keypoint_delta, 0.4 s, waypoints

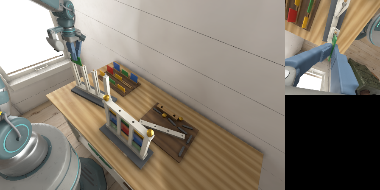R -340 475 695, -1 100 -3, -45 -3 -89, 3. Base. Camera 1500, 8 73 68, 99 -11 0

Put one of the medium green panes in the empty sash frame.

R516635531462489427467478438
